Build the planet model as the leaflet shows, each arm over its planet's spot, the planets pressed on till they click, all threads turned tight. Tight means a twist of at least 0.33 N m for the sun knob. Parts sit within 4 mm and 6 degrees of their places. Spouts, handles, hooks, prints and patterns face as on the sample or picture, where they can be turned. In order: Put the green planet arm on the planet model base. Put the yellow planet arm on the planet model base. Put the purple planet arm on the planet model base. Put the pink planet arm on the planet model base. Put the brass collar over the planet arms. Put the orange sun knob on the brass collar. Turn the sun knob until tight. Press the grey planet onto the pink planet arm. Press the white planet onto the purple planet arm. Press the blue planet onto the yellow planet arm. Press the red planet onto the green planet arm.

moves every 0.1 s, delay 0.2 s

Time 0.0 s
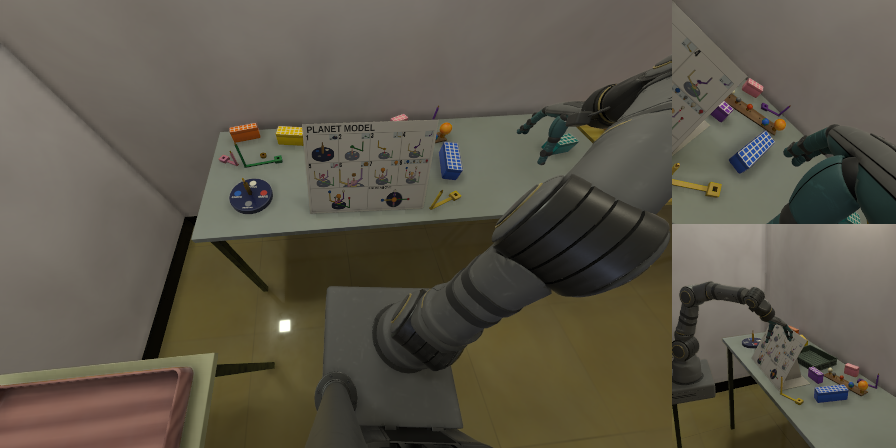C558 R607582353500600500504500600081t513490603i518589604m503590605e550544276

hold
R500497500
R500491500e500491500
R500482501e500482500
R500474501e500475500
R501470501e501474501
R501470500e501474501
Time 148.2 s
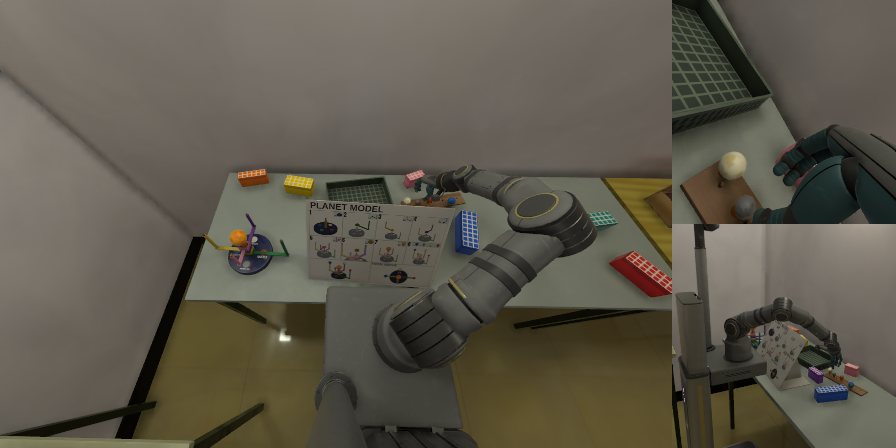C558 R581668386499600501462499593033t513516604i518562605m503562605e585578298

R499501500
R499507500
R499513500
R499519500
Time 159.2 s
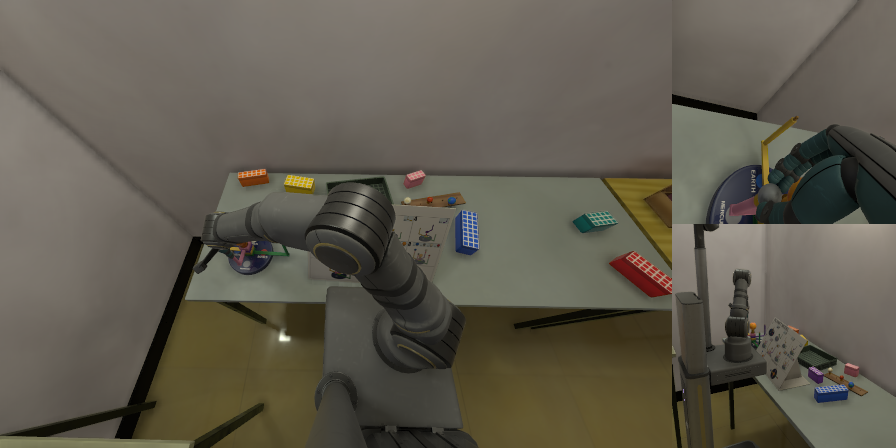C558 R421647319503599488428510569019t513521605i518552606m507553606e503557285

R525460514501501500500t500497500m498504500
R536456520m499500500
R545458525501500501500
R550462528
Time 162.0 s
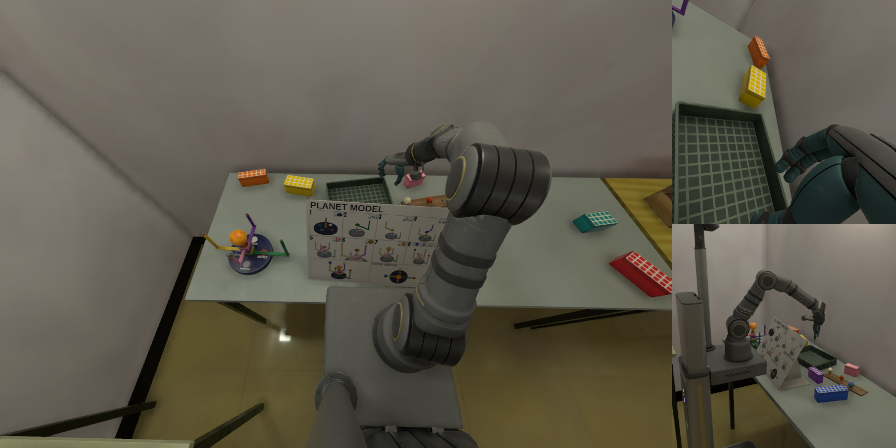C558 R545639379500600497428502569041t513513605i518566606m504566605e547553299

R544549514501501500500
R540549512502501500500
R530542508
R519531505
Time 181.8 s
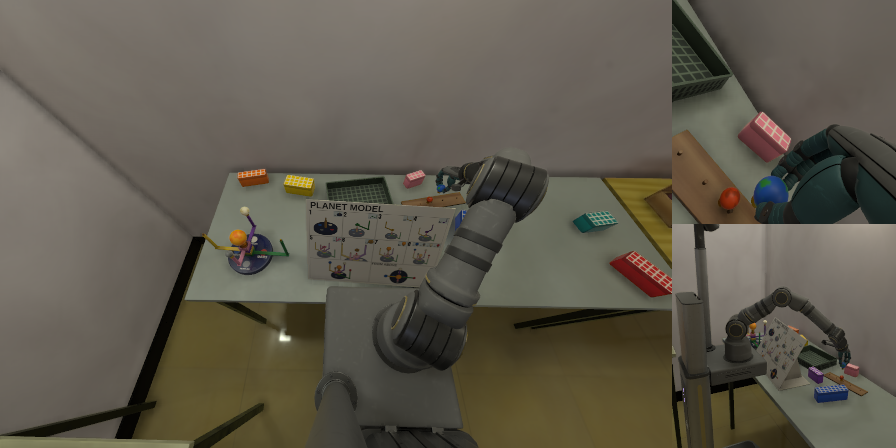C558 R596657386500600500474500597022t513522605i517557605m504556605e565569309

R491496499500499501500
R481491499500498500500
R463483497500496500500
R450478496500494500500
R441476495500493500500
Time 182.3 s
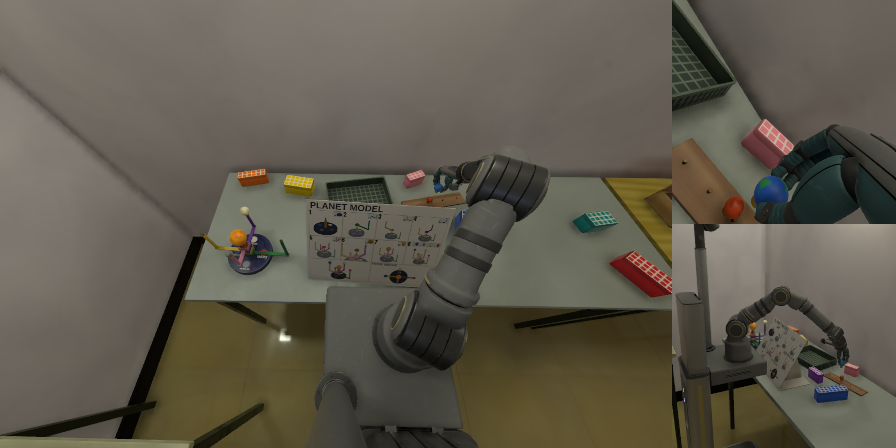C558 R592655386500600500473500596022t513522605i517557605m504556605e564567309

R437476494500493500500
R436477493499493500500
R435479492499493500500
R435481491499493501500
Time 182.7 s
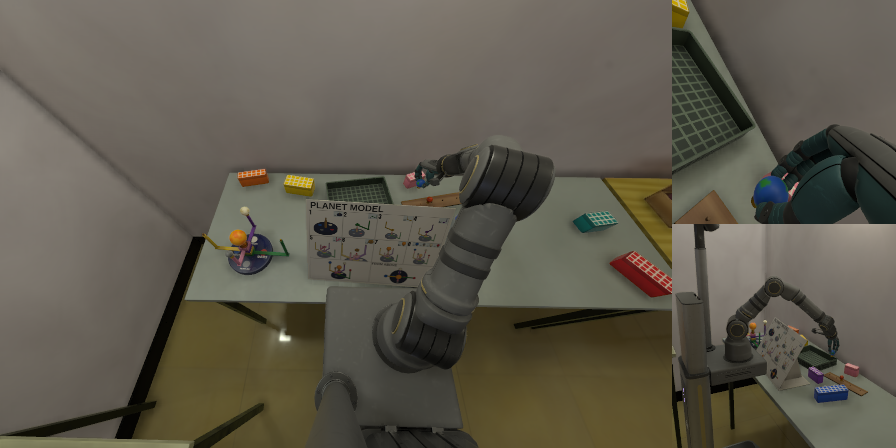C558 R571647384500600500465500594022t513522605i517557605m504556605e555558303

R435482491500493501500
R435483490500493501500
R435484489500493500500
R435485488500493500500
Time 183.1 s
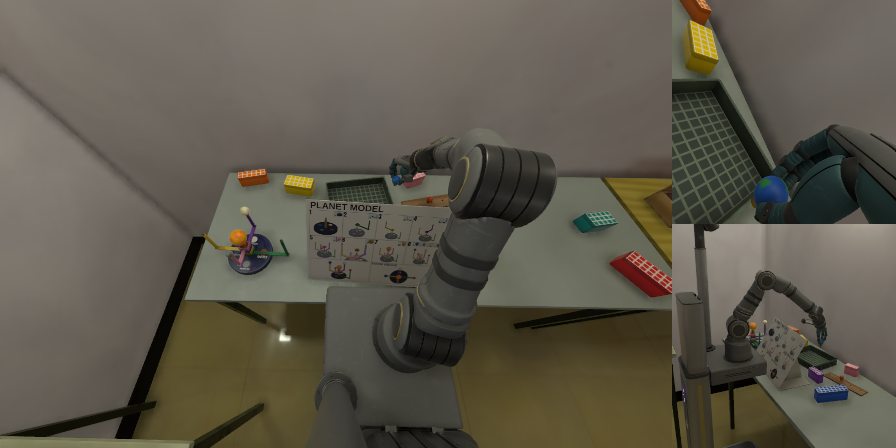C558 R548640381500600500457500590022t513522605i517557605m504556605e546551297

R434486488500493500500
R435488487500493500500
R434489486499493501500
R435490486500493501500
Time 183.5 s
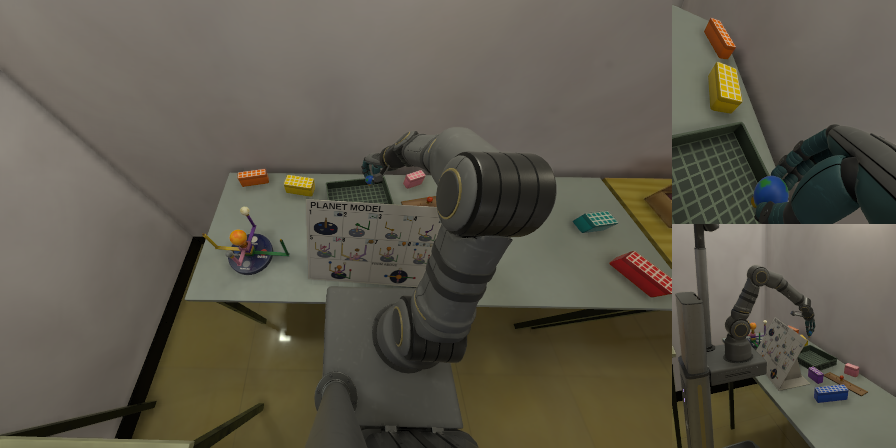C558 R524635378500600500450500587022t513522605i517557605m504556605e540548290

R435490485500493501500
R435491484500493500500
R435492483500493500500
R434493483500493500500
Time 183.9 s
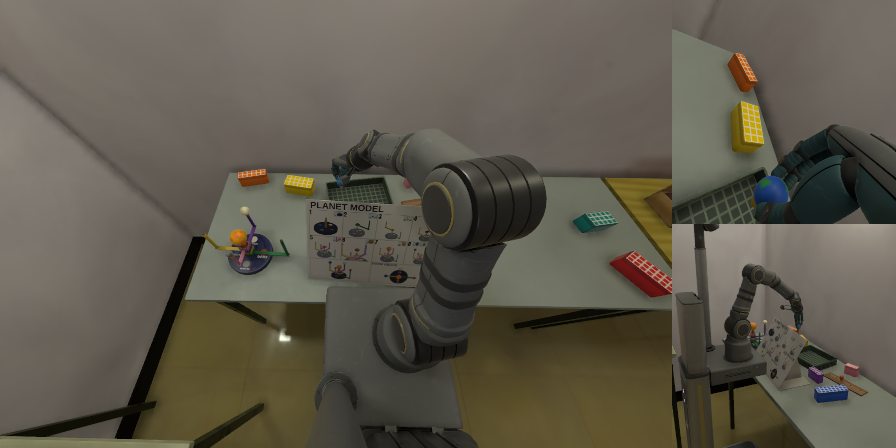C558 R501632373500600500443500582022t513522605i517557605m504556605e535546287

R435495482500493501500e478502500
R435496482500493501500e476504501
R435497481500493501500
R436498480500493500500
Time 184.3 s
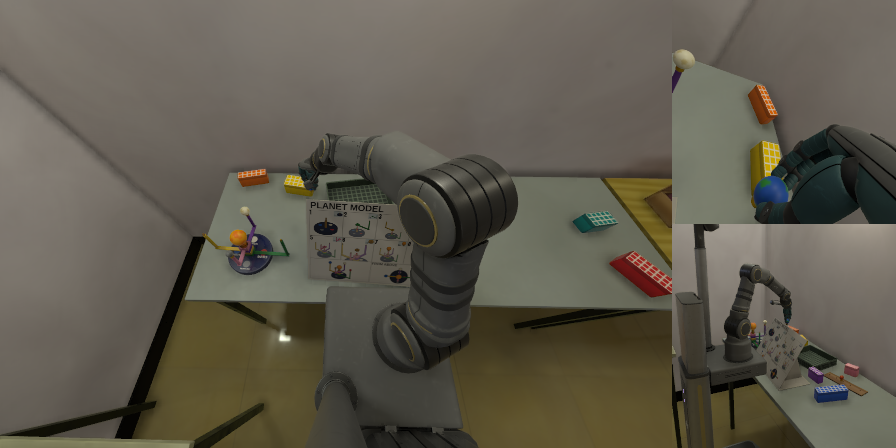C558 R477630367500600500436500577022t513522605i517557605m504556605e528547286

R436499479500493500500
R436501478500493500500
R436502477500493501500
R437503477500493501500
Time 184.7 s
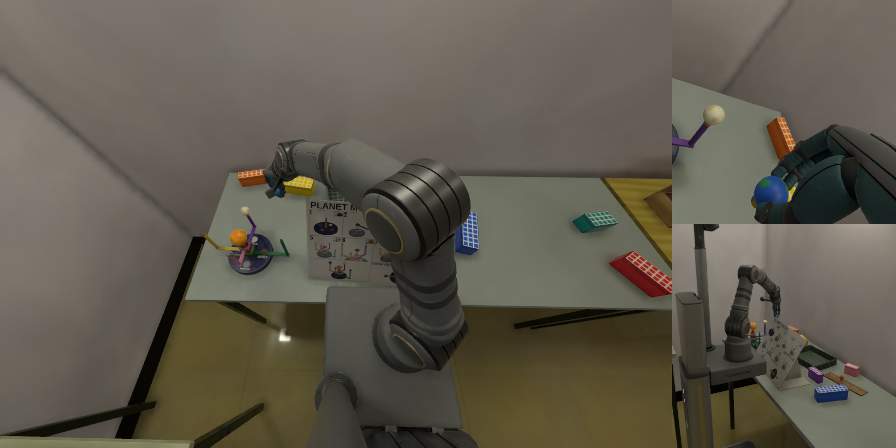C558 R453629360500600500429500571022t513522605i517557605m504556605e519549287

R438504477500493501500
R438506476500493500500
R438507475500493500500
R439510474500493501500
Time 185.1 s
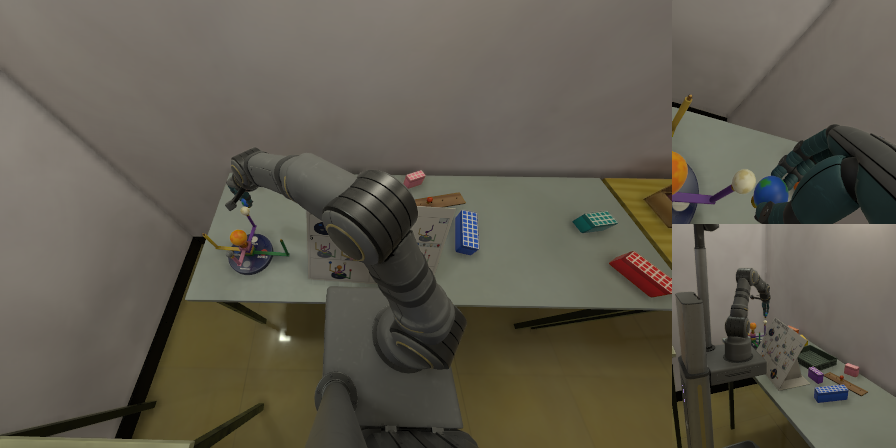C558 R430631352500600499423501564022t513522605i517557605m504556605e508555288

R440512474500493501500
R445517475501494501500
R451519477500494501500
R465518483500496501500
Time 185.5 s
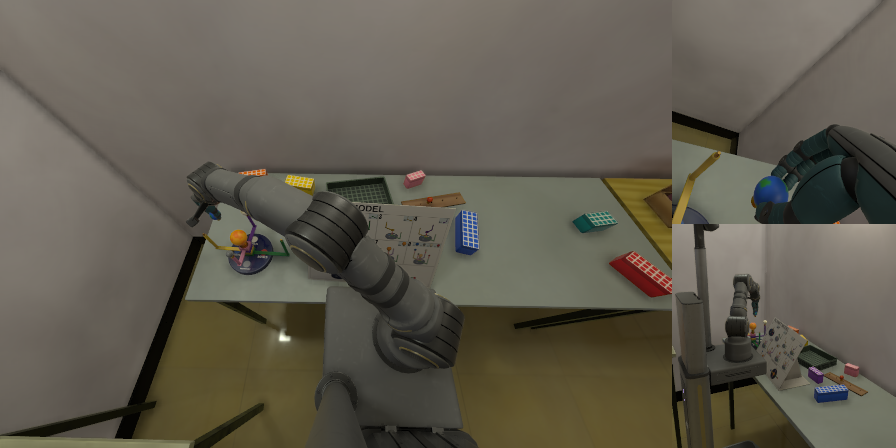C558 R408635343500600499418501558022t513522605i517557605m504556605e496564288

R479514490500497501500
R492508496
Rt502513497m500495499
hold
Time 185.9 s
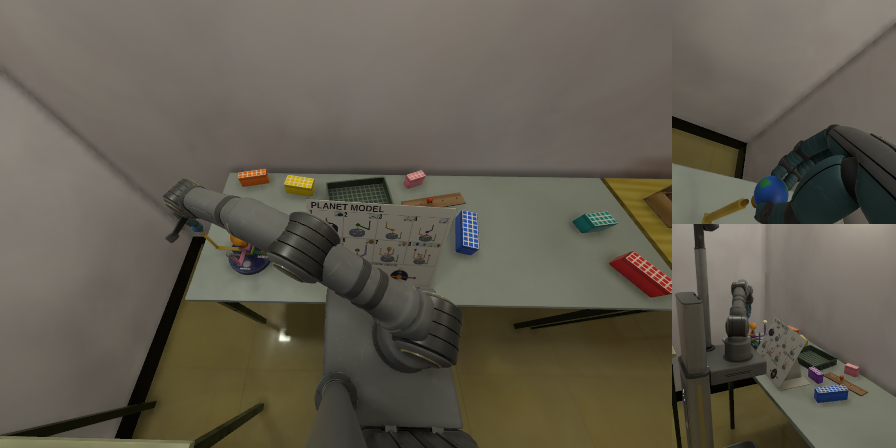C558 R396641337500600499416500553022t513522605i517557605m504556605e487575288

hold
hold
hold
hold
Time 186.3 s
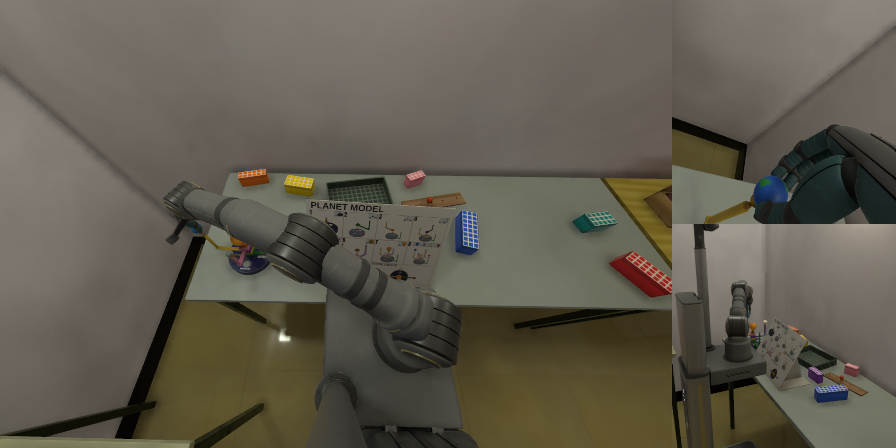C558 R396641337500600499415500553022t514522605i517557605m503556605e487576288

R502498501
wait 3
R501500501
R501502501
R501504501
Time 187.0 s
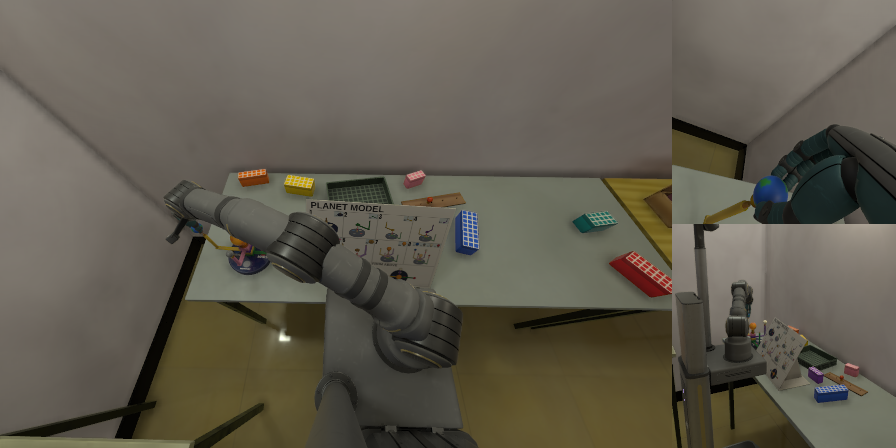C558 R396641337500600499415500553022t514522605i517557605m503556605e487576289

R501505501
R501505500t500513496i500491497
R501505500
R501505500
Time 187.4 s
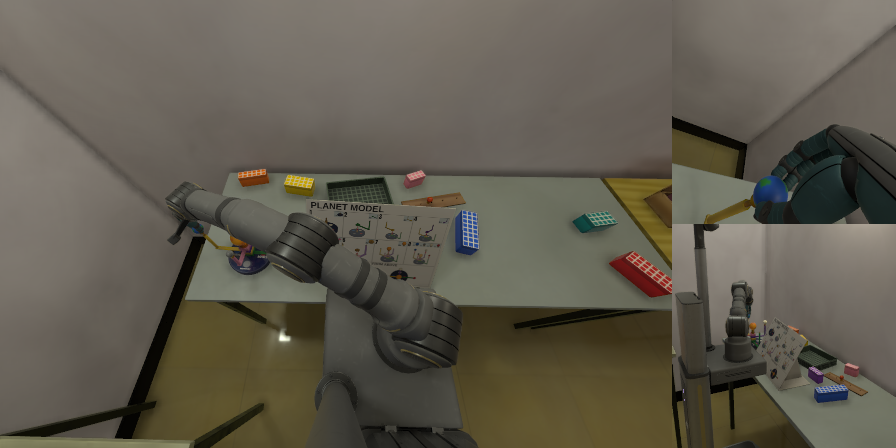C558 R396643337500600499415500553022t514522605i517557605m503556605e487576289

R501505501
R501506501
R501506500
R501505500
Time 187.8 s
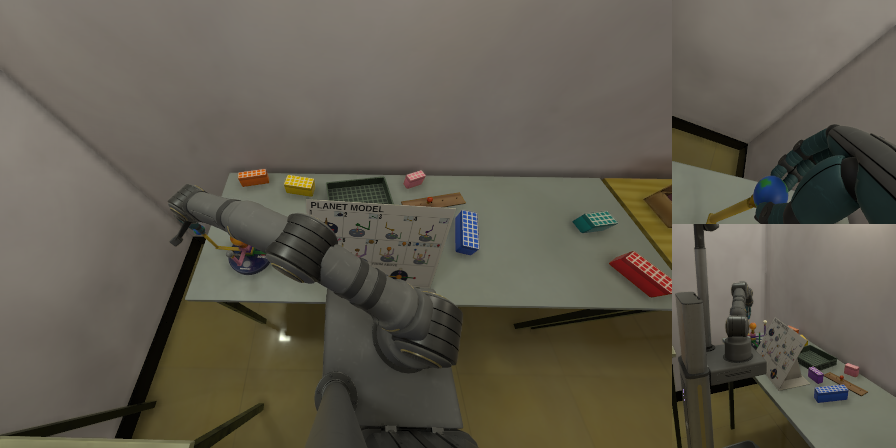C558 R396645337500600499415500553022t513521604i518556605m503556605e486577289

R501503500
hold
hold
R502502501t502523493i499486496m500492497
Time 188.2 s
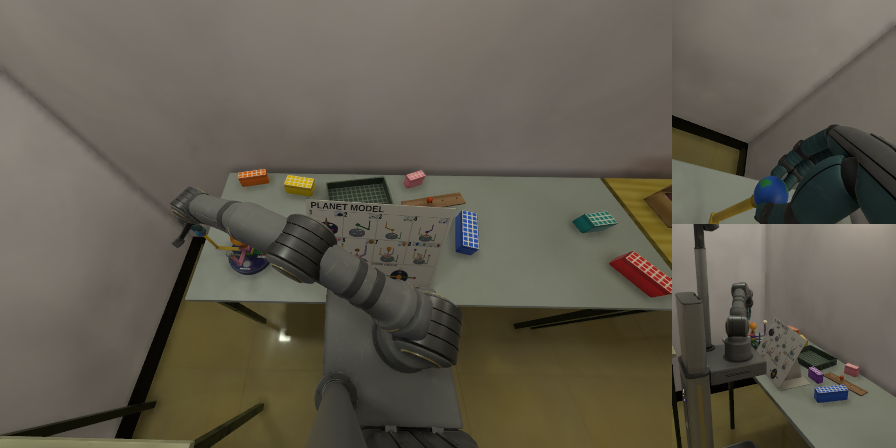C558 R396646337499600500415500553022t513521604i518556605m503556605e486578289

R502504500t504535484i499478491m500488495
R502506500500500499500t505538481i499476489m500487494
R502507500t505538481i498475489m501486494
R502509501
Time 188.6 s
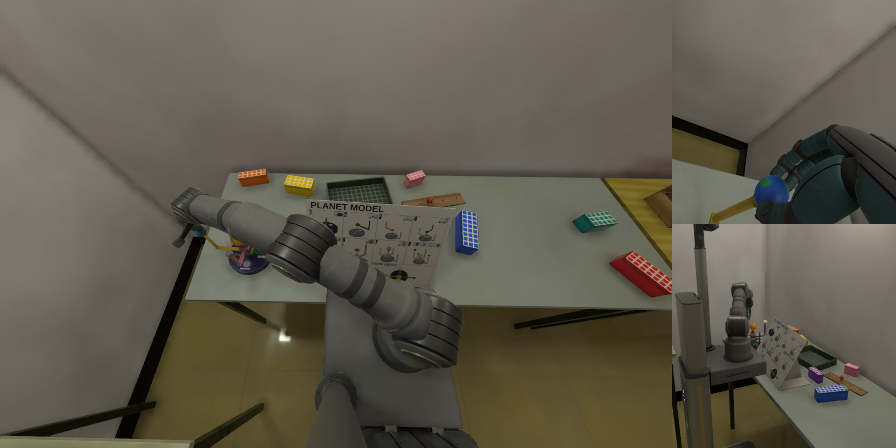C558 R396647337499600500415500553020t513523604i519555605m503555605e486578289

R503510500i500474489m502487495
R503511500
hold
hold
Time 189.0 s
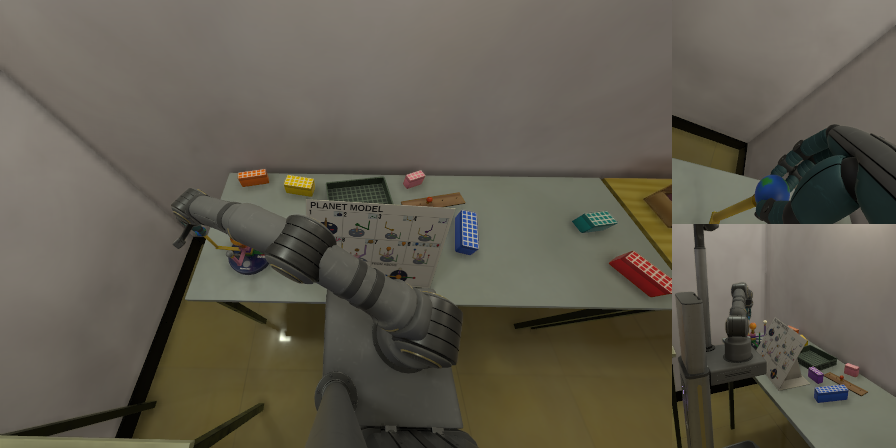C558 R396647337499600500415499553020t514523604i519556605m502555605e485578289

R502506500t502530487i497481493m501490496
R502503500t501511497i499493498m500496499
R501501500t500499500i501500500m500501500
R502499500t500499500i501501500m500501500
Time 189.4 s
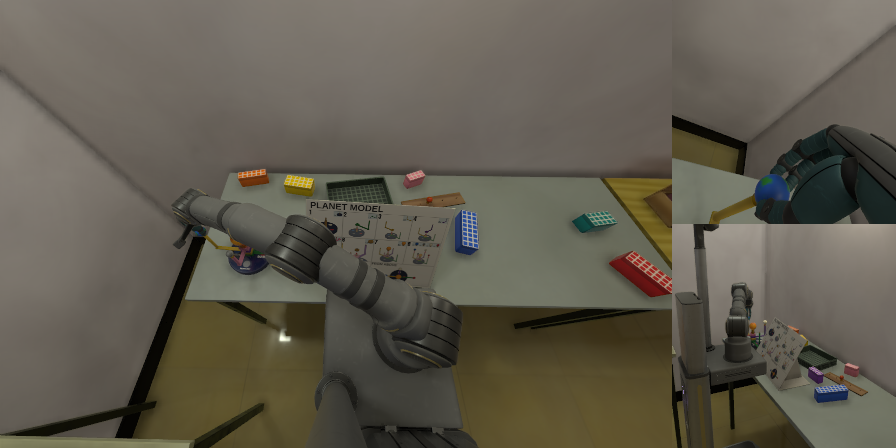C558 R396647337499600500415499553020t514523604i519556605m503555605e485578289

R502498500t500499500i500501500m500502500
R502497500t500498500i500502500m500502500
R501495500t500494500i500505500m500505500
R502493500t499490500i499511500m501510500
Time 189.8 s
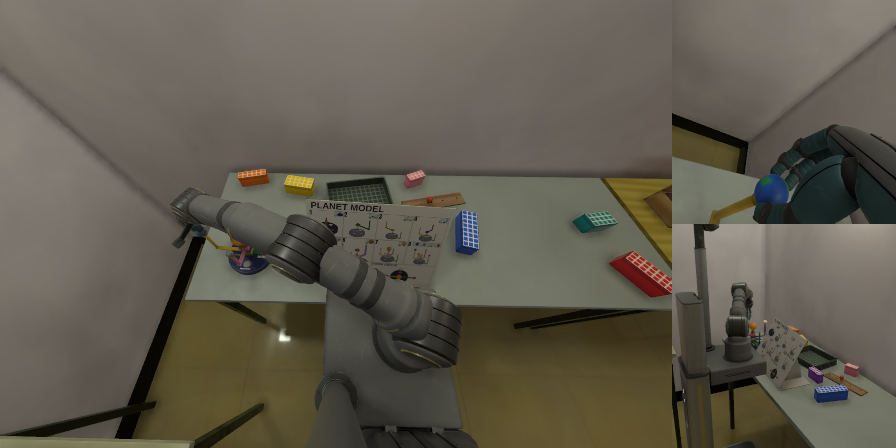C558 R396647337500600500415500553025t514520604i520558605m502558605e486578289

R504487502t499492500m501508500
R509483505t499496500i498504500
R520478511500501500500
R531477517500502500500i499498500
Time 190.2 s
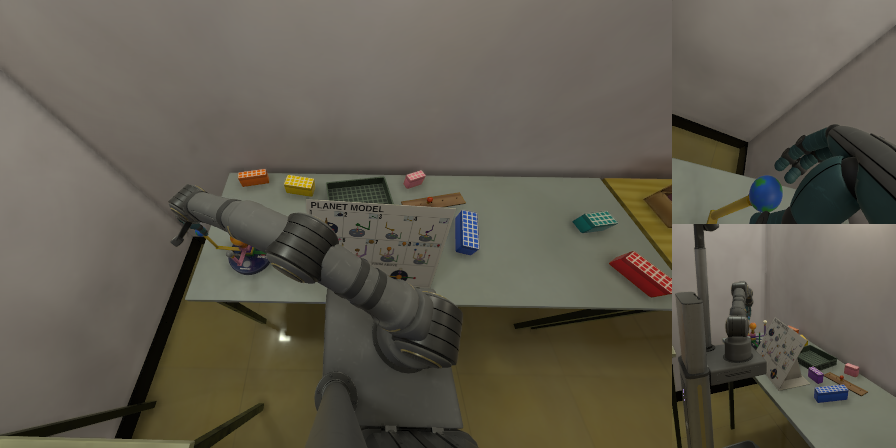C558 R397644337500600500415500553043t513512604i519568605m503566605e486577289

R543478524500503500500
R551481528500504500500
R558486531500504500500
R561490531500504500500
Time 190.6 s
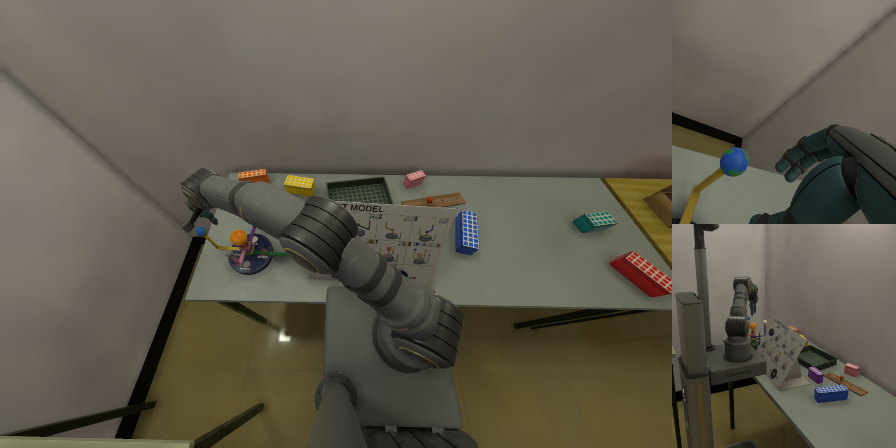C558 R408636343500600500417500555043t513512604i518567605m503567605e493568290

R562494531500504500500
R562496530500504500500
R562497530500504500500
R563498529499504499500
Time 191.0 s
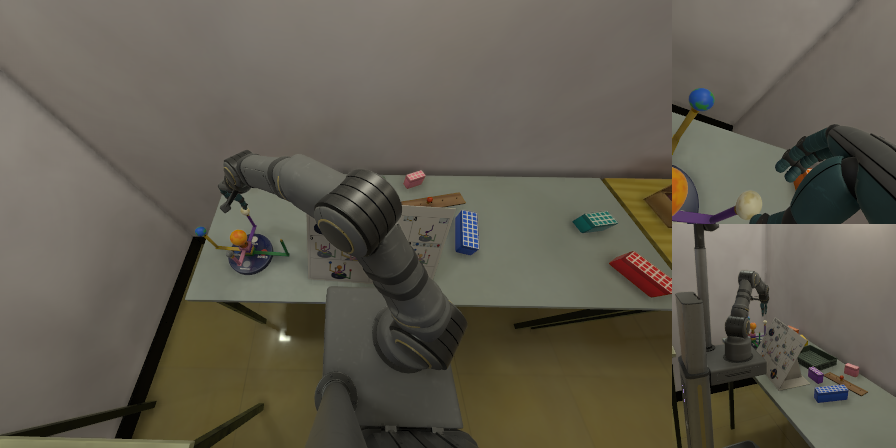C558 R429633354499600500420499559043t513512604i518567605m503567605e505558292

R564500528499504499500e528490504
R564501527500503499500e527491503
R564503526500503500500
R565504525500504500500
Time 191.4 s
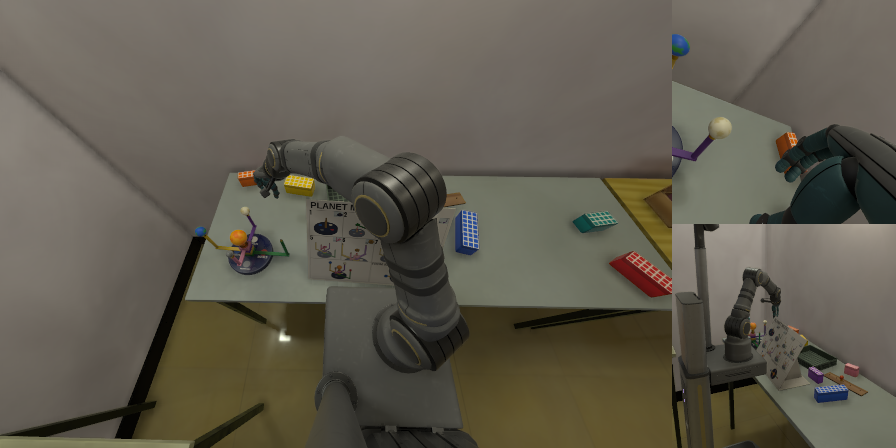C558 R452633364500600500423500563043t513512604i518567605m503567605e517553294

R565505524500504500500
R565505523500504500500
R565506523500504500500
R566508522500504500500
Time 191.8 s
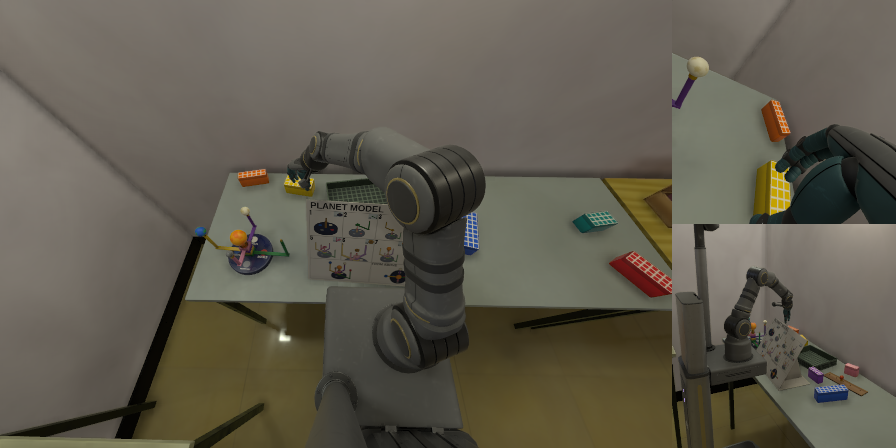C558 R475634373500600500425500567043t513512604i518567605m503567605e527551295

R566509520500504500500
R566510518500504500500
R566510517500504500500
R566511516499503499500
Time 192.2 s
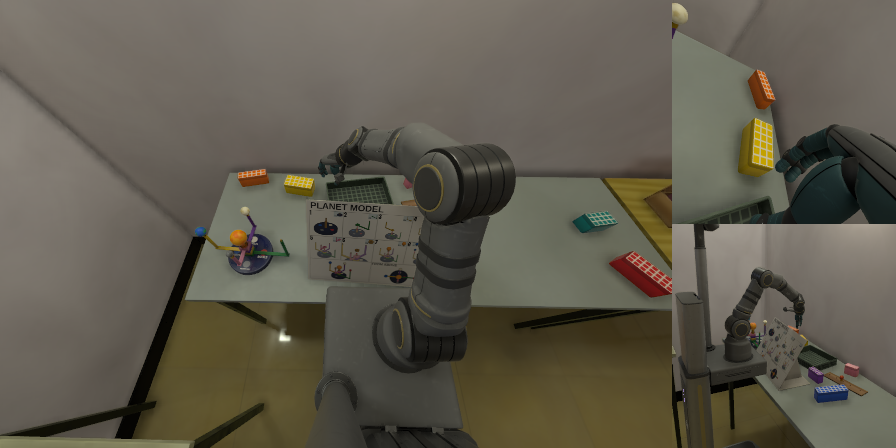C558 R498637380500600500429500570043t513512604i518567605m503567605e536551298

R566512515500503499500
R566513514500504500500
R566515513500504500500
R566515511500504500500e521513512
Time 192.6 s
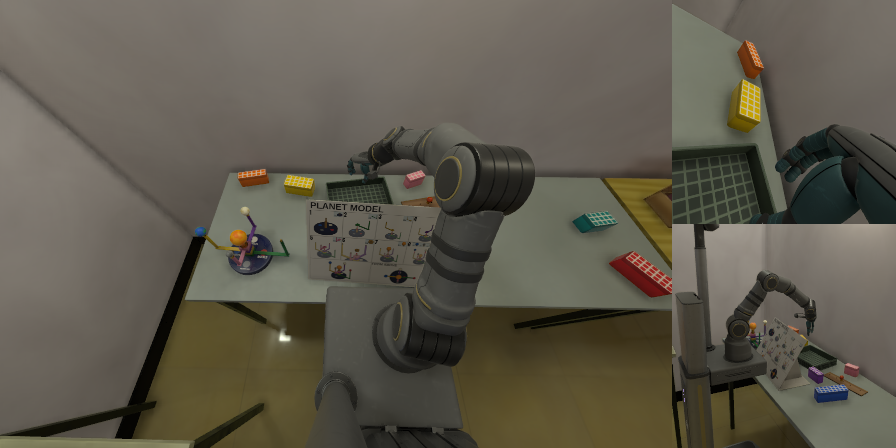C558 R521641385500600500432500573043t513512604i518567605m503567605e544554301

R566517509500504500500
R566517508500504500500
R566519506500504500500
R566520505500504500500
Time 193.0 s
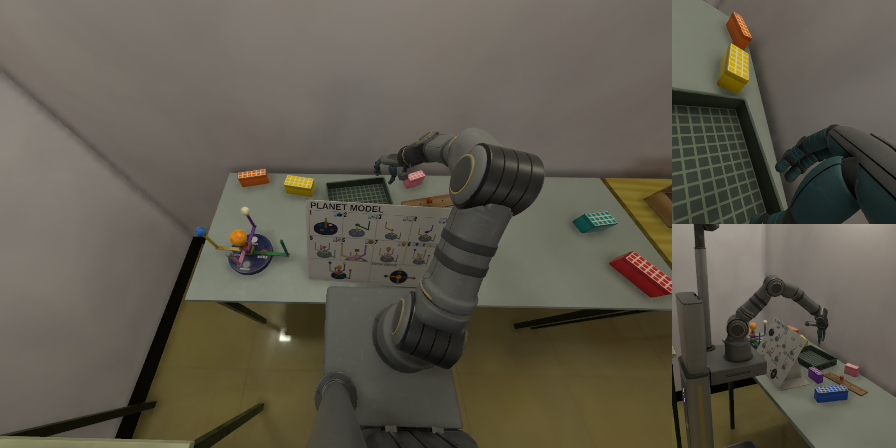C558 R545647389500600500435500576043t513512604i518567605m503567605e552558305

R565522503500504499500
R564523502500504499500
R562526500500504500500
R560527499500504500500
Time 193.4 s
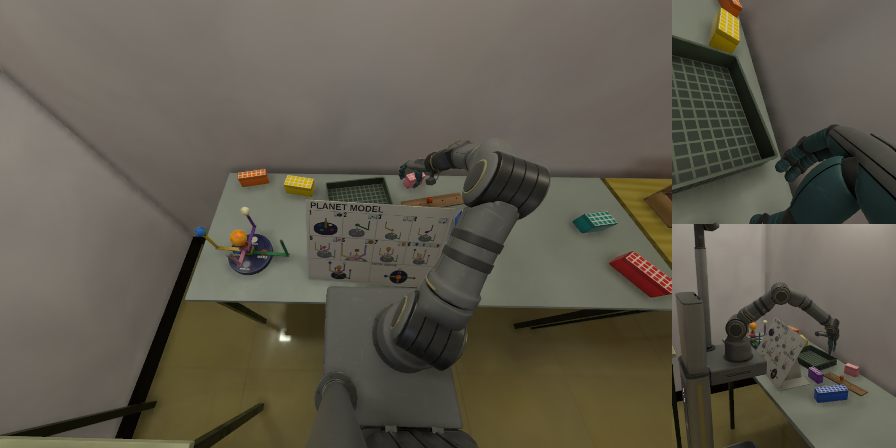C558 R568654390500600500439500579043t513512604i518567605m503567605e562566308

R551528498
R541526497501503499500
R527520498
R516513498
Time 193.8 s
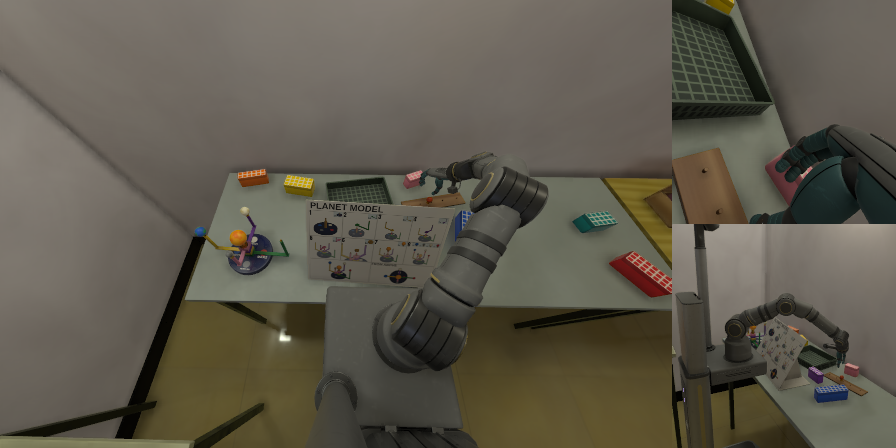C558 R588664389500600499442500582043t513512604i518567605m503567605e572577311

R506507500500501500500
R502503500
hold
hold
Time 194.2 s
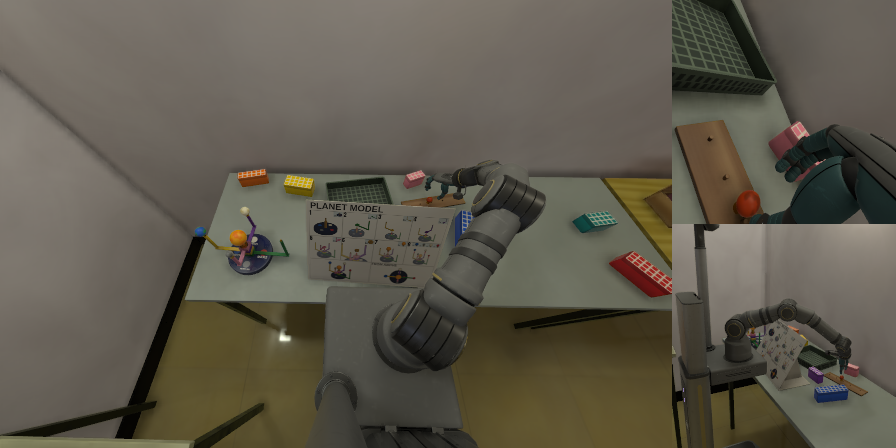C558 R594669389500600500444500583043t513512604i518567605m503567605e576582311

hold
hold
hold
R499500499
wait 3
R500505501
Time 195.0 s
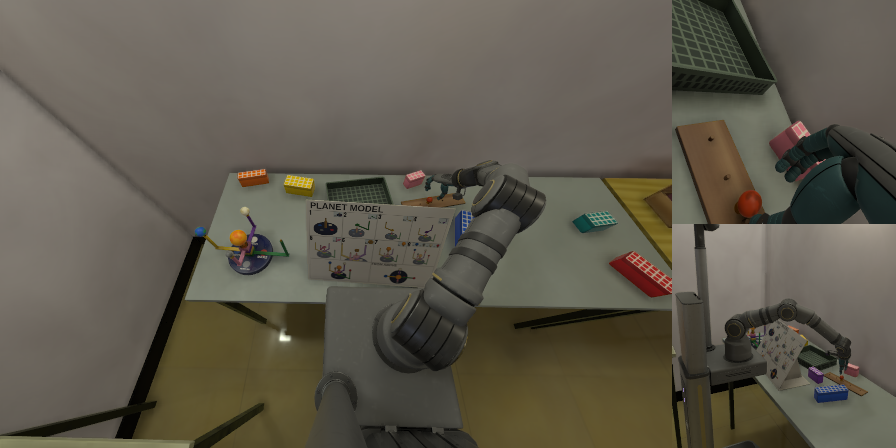C558 R594669389500600500444500583043t513512604i518567605m503567605e576582311

R500511501
R500517500
R500519500
R500517500
R499513500
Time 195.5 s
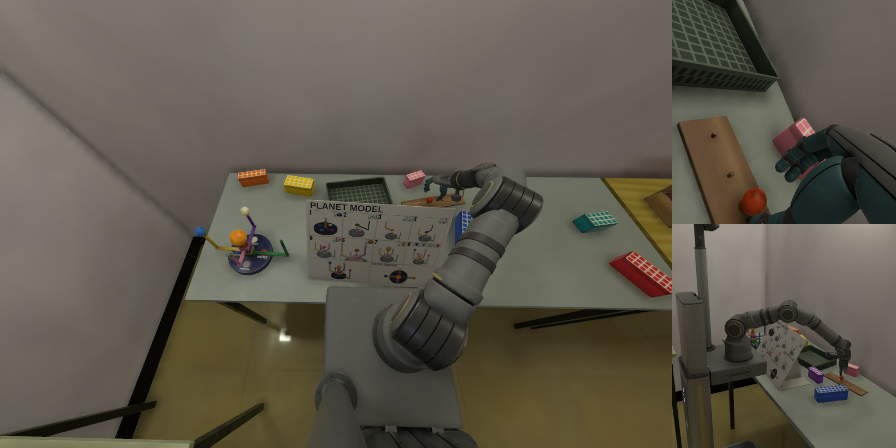C558 R594672389500600500444500583043t513512604i518567605m503567605e576584312

R500507500
hold
hold
hold
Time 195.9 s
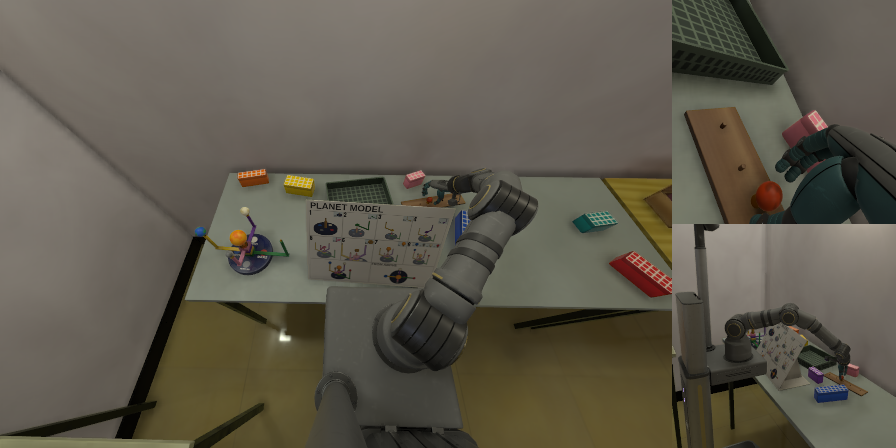C558 R593677389500600500444500583043t513512604i518567605m503567605e577588313

R499501500t500503500i500497500m500498500
Rt500505500i500495500m500495500
Ri500495500
R500500500t500504500i500495500m500495500
Rt500504500i500495500m500495500
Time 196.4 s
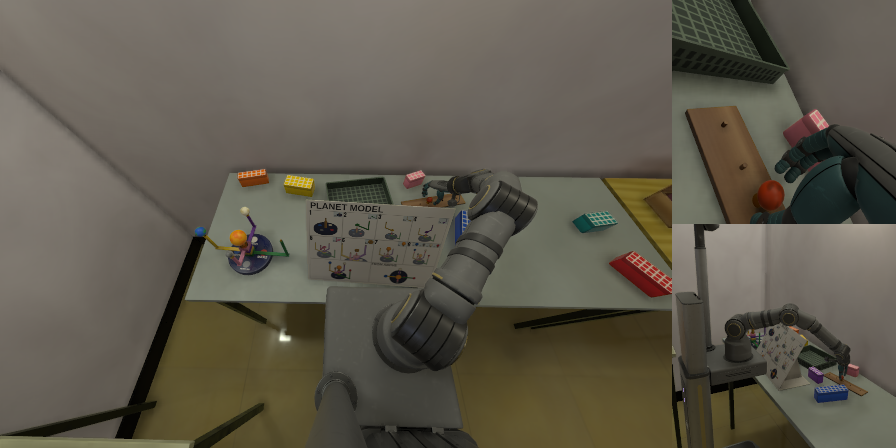C558 R593678389500600500444500583039t513514604i518564605m503565605e577588313

Rt500504500i500495500m500495500
Rt500504500i500495500m500495500
Rt500504500i500495500m500495500
Rt500504500i500495500m500495500
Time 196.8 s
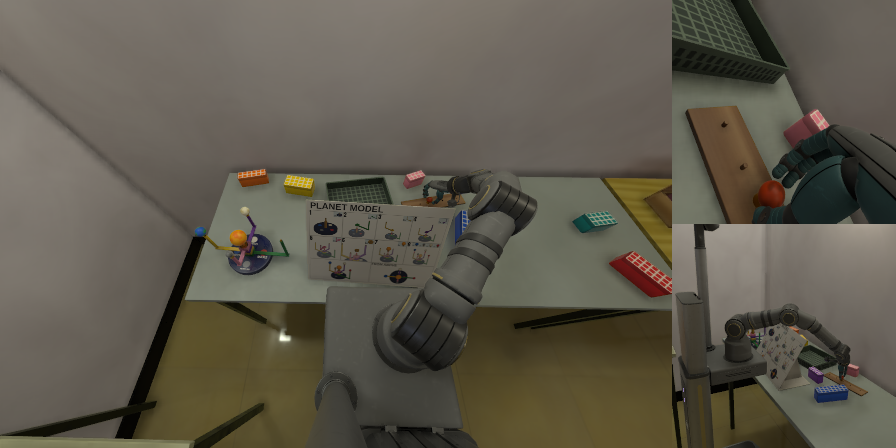C558 R593678389500600500444500583028t513518604i517558605m503559605e577588313

Rt500504500i500495500m500495500
Rt500504500i500495500m500495500
Rt500501500i500499500m500499500
R500497500t500506498i500496498
